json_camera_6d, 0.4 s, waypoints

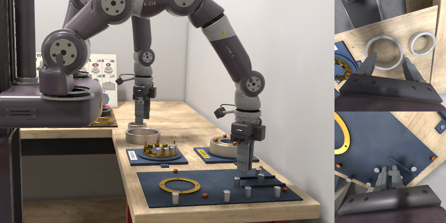R 205 145 1068, -2 98 19, 55 -15 82, 15. L -91 23 1474, -4 98 19, 22 -18 96, 73. Base. Camera 390, 4 -98 -19
{"right": {"position": [0.205, 0.145, 1.068], "rotation": [-0.832, -0.122, 0.541, 0.554, -0.147, 0.820], "gripper": 0.015}, "left": {"position": [-0.091, 0.023, 1.474], "rotation": [-0.974, -0.078, 0.212, 0.223, -0.177, 0.959], "gripper": 0.073}, "base": [0.000, 0.000, 0.000]}

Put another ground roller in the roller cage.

{"right": {"position": [0.145, 0.093, 1.100], "rotation": [-0.832, -0.132, 0.538, 0.554, -0.152, 0.819], "gripper": 0.010}, "left": {"position": [-0.091, 0.023, 1.474], "rotation": [-0.974, -0.077, 0.213, 0.223, -0.176, 0.959], "gripper": 0.073}, "base": [0.000, 0.000, 0.000]}
